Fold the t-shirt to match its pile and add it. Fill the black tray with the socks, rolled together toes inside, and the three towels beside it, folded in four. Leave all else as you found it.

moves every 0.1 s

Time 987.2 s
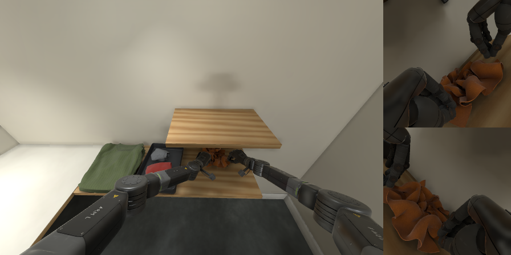C535 R562667390478588542460452578000t515541624i521551626m504550625r487551622l472553609e598599285 L525668386524588541456548424000t515458624i521448626m504450625r487448621l472448609e451602300 E500535

R495509501 L501507504501500499500
R496509500501500500500 L500508502
R497508500501500500500 L500507501502500499500
R497507499502500500500 L499506500m500503500r501505500l500503500
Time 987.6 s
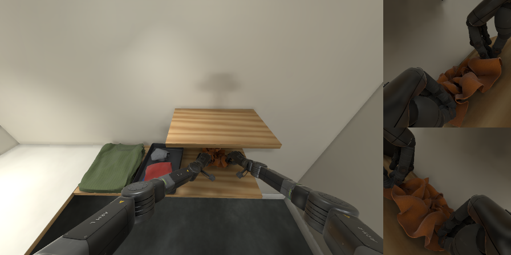C535 R561671391478587543460451578000t515541624i521551626m504550625r487551622l472553609e594603286 L526671387525587542456549425000t515458624i521448626m504450625r487448621l472448609e457605296 E500535

R498505499 L499505499t501492497i500505498m500504499l500504500
R498504499i499495499m500498500r500496500l500498500 L498503499t501488496i500506497e511498498
Rt501507498i499493498m500497499l500496500 Li500507497m501504498
R499501499t502510496i499491497m500496498
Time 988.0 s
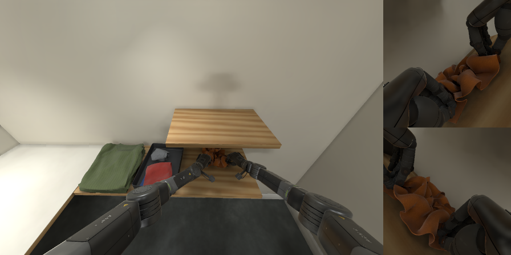C535 R560673391478587545460450577000t514542624i521551626m504550626r487549622l472552610e592605286 L526673388525587543456550425000t515455623i521447626m503451626r488453621l472451610e462606295 E500535

hold
L499500499
Rt502509497
hold
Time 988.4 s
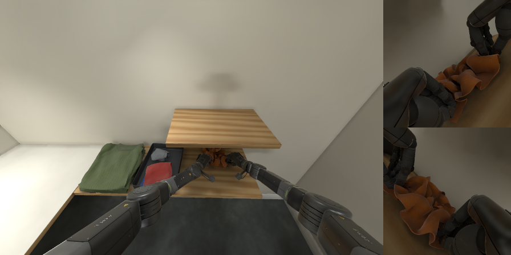C535 R560673391478587545460450577000t514543623i521550626m504549625r487547622l472549609e592605286 L526673388525587543456550425000t515455623i522447626m504451626r488453621l472451609e462606295 E500535

hold
R500501496 L498501495e493507497
R501501492 L496500492501499500500e484512495
R502502487 L494500487e476513495
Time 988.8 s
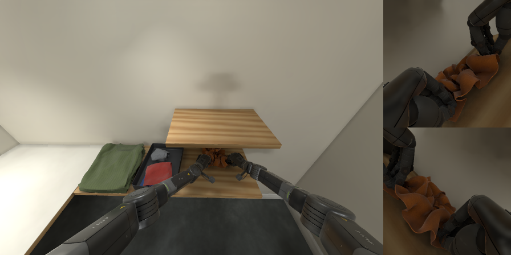C535 R561673390478587545460450577000t514543623i521550626m504549625r487547622l472549609e593605285 L526673386525586544457550425000t515454623i522446626m504451626r488453621l472451609e459608294 E500535

R503502483500500501500 L492501484500498500500
R503503481 L492502482m500504498
R503503481 L492502481t501492497
R503503482499499500500 L492502482500499501500
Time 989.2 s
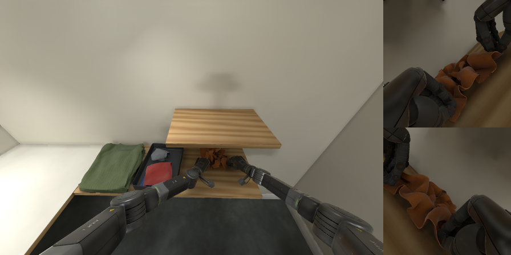C535 R562673384477586545461449577000t514544623i521550626m504549625r487547622l472549609e598606279 L523673381524586544459551424000t515454623i522446626m504451626r488453621l472451609e449611294 E500535

R503503481 L492502482
R504503481 L492502482499499501500
R503503480 L492502482
R503503481 L492502482499499500500
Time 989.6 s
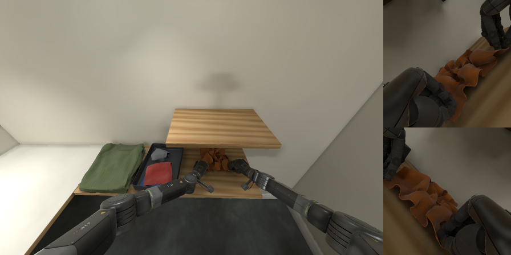C535 R563673377476586545460449576000t514544623i522551626m504549625r487547622l472549609e603607274 L521673374523587544459550424000t515454623i522446626m504451626r488453621l472451609e441613292 E500535

R503503481 L492502482
R503503480499499499500 L492502482499499501500
R503503480 L492502482499499501500
R503503481 L492502482e486502496
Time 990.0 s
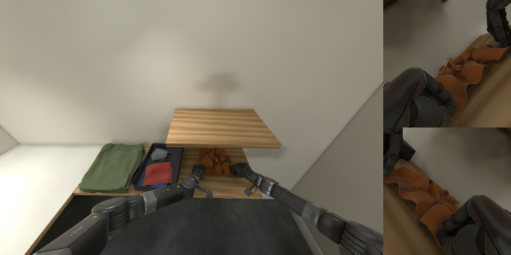C535 R564673370476587544459450576000t514545623i522551626m504549625r487547622l472549609e608607268 L518673368522587544461550423000t515454623i522446626m504451626r488453621l472451609e435615290 E500535

R503503481 L492502482e486501496
R502503481 L492502482499499501500
R502503481 L491502482
R502503481499499500500 L491502482
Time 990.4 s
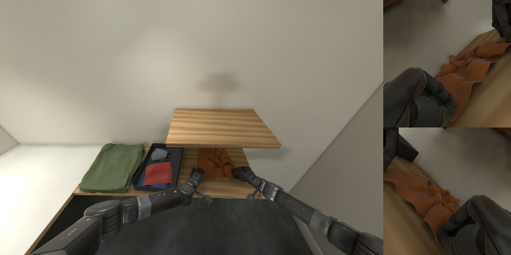C535 R565673364476587544459450576000t514545623i522551626m504549625r487547622l472549609e611607262 L515673362521587544461549422000t515454623i522446626m504451626r488453621l472451609e430616288 E500535

R502503480 L491502482
R502503481 L491502482499501500500
R501503481 L491502483
R501503481499499499500 L491502483498501501500
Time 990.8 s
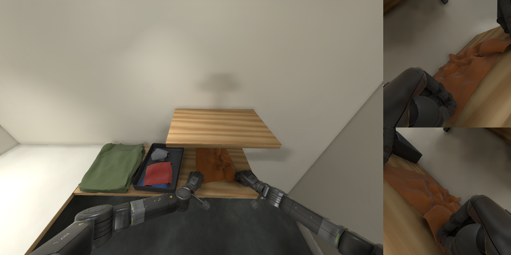C535 R566673357476587544458450576000t514545623i522551626m503549625r487547622l472549609e614607256 L512673356522587544461549422000t515454623i522446626m504451626r488453621l472451609e424617285 E500535

R501503481 L490502483
R501503482 L490502482e486499495
R501503482 L490502482
R501503483 L492502484499501500500
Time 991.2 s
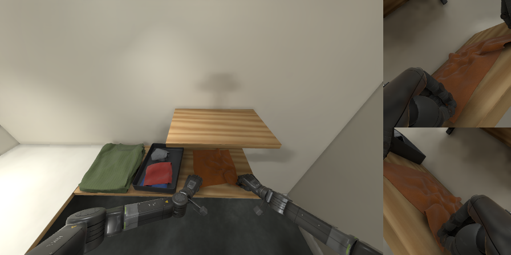C535 R567673351476587543458450576000t514545623i522551626m503549625r487547622l472549609e616607251 L509673350522588543460548422000t515454623i522446626m504451626r488453621l472451609e419617283 E500535

R500503485 L492502487
R500503488 L493502490
R500503492499499499500 L495502492
R500503495 L497502494
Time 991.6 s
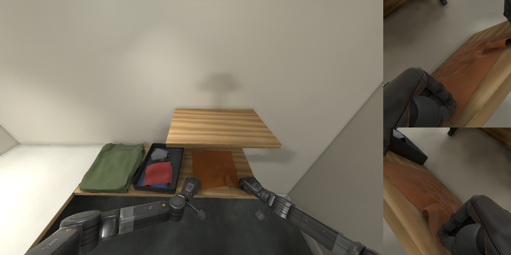C535 R567673347476587543457451576000t514545623i522551626m503549625r487547622l472549609e617607247 L507673347522588543460548422000t515454623i522446626m504451626r488453621l472451609e416618282 E500535

hold
R499503498499500500500
hold
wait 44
R500501496496500498500t502504498i499494498m501499499r500503500l499502501 L497500496497504502500t501495498i499505498m500501499r499497501l499497500
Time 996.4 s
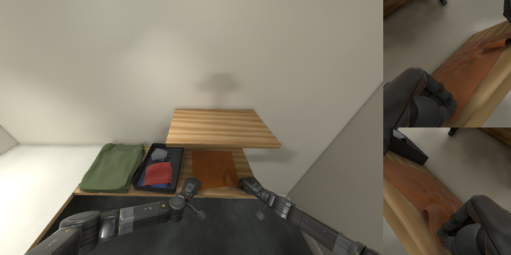C535 R567673347476587543457451576000t514545623i522551626m503549625r487547622l472549609e617607247 L507673347522588543460548422000t515454623i522446626m504451626r488453621l472451609e416618281 E500535

R502499494493500497500t502489502i500509502m500508501r499511501l496512503 L496498495495506503500t500511502i500491501m500492501r498487502l497486503
R502497495493500496500t501472503i500528502m498532503r498529502l498526502 L496497496494505504500t500528502i500475501m499475501r498470502l497472502
R501497496493500496500t501465502i500533500m499532501r500536500l501534499 L497496497493502504500t500533502i500472501m499468501r500463500l500468500
R500497496493500496500t500462500m501522499r500526499 L498497497493501504500t500538499i499481499m500476499r501474499
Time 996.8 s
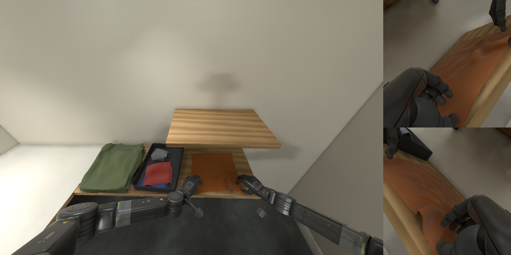C535 R567672346479591536455459579026t515532624i522572628m502575628r486573624l469573612e621600251 L506672346521591535454541421025t515468624i522426627m503430627r486426624l469426612e414613285 E500535

R502499496493500496500t501464498i499514497m502512497r502513498 L497499496493500504500t500536498i499488498m501486499r502488498l501487498
R501501496493500496500t501467498r501505499l502506498 L497502496493500504500t500532497m501492499r501496499l502493498
R502503496493500496500t500472497 L497503496493500504500t500526496
R501503496493500496500t502478497i500501500 L497502497493500504500t500516498
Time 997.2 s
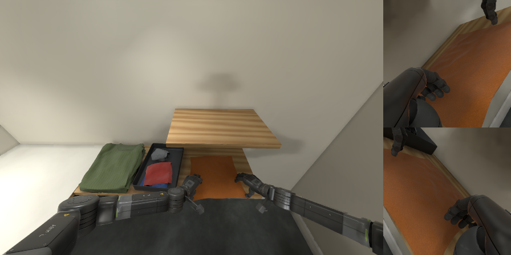C535 R568670345484595527453468582066t516505623i521586625m504586625r487587622l473588609e624591257 L506672344516595527452531418075t516504622i521414625m504414626r488413622l472412609e414609289 E500535

R503504496493500496500l500501500 L499498497494500504500t500493502l501499500
R502498498t501506502 L499497497496500503500t499488504
R502497496498500499500t500515503 L498498496t500486503e500493505
R500497495499500499500t497516503 L497498496499500500500t500492501e498495503
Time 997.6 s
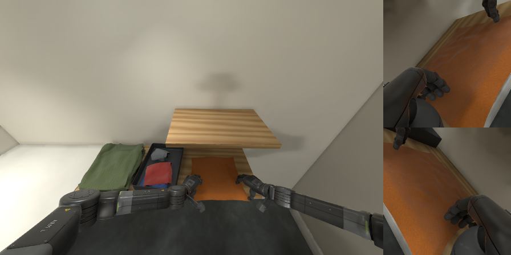C535 R569671343488597521452476584071t517501624i521587625m504587625r487587622l473589609e624586260 L505671343512597521450524417067t515495625i521414625m504413626r488413622l472411609e414606292 E500535

R500497496499500499500t498510501 L497498496499500500500
R500499496 L497498496499500501500
R501499497499500499500 L497499497499500501500
R501498497499500499500 L498499496
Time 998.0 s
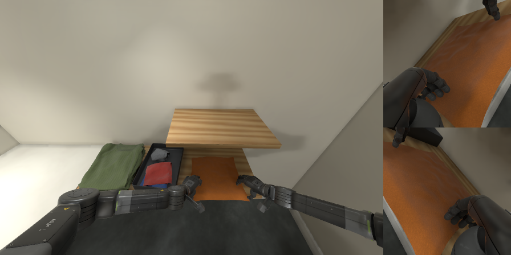C535 R570671342489597519452477585065t515507624i521587625m504587625r487587622l473589609e625585261 L504671342511597519450522416064t515493625i521414625m504413626r488413622l473411609e413605292 E500535

R501498497 L498499496499500500500
R501501496501500501500 L497501496501500499500
R501503496503500502500 L497504496503500498500
R501505495505500503500 L497505495505500497500
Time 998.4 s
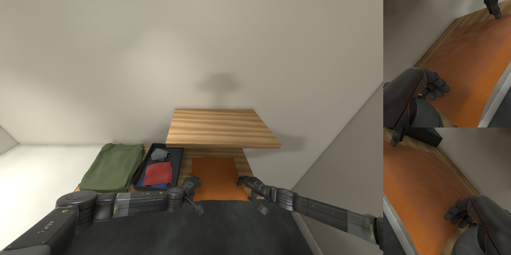C535 R570672341488597521452476584065t515507624i521587625m504587625r487587622l473589609e625586259 L503672340512597521451524416064t515493625i521414625m504413626r488413622l473411609e412606291 E500535

R501505496506500503500 L498505496505500497500
R501505496505500503500 L498505497505500497500
R500505497505500503500 L498506498505500497500
R500507499505500503500 L498508498505500497500
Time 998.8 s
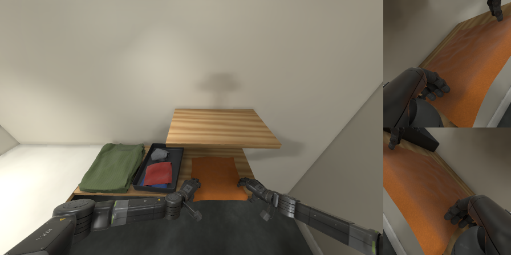C535 R571674340483595528453468582065t515507624i521587625m504587625r487587622l473589609e624593252 L503674340516595527451532418064t515493625i521414625m504413626r488413622l473411609e411611287 E500535

R500509499504500502500 L498509499505500497500
R500506499503501501500 L499506499
hold
hold
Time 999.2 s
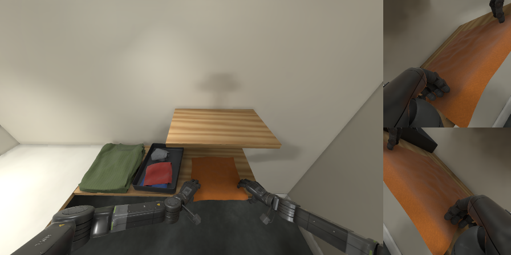C535 R571677340482593532455463581065t515507624i521587625m504587625r487587622l473589609e622599248 L503677340518593531452536420064t515493625i521414625m504413626r488413622l473411609e411614283 E500535

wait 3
R500501498501499500500t500497500i500503500m500503500r500503500l500502500 L498501497501500500500t500503500i500497500m500497500r500497500l500497499
R501503496t500493500i500507500m500507500r500507500l500505498 L497503496501499499500t500507500i500493500m500493500r500493500l500494498
R502503496l500505498 L497503496501499499500
R501502497m500505500 L498502497
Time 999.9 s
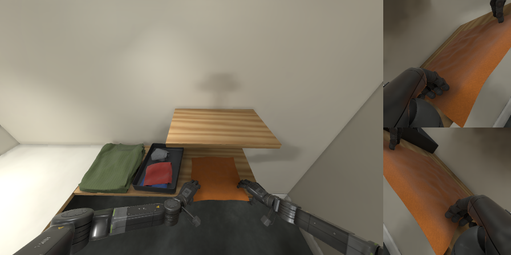C535 R571678339481593532454463580076t515502624i521592626m504592625r487593622l473591609e622600247 L503678339519593532453537420075t515498625i521408625m504408626r488407622l472406608e411615282 E500535

L498501500m500498500
R500500501500500500500m499501501 L498501503
R500500503 L498500506
R500500505 L499500507m500501500
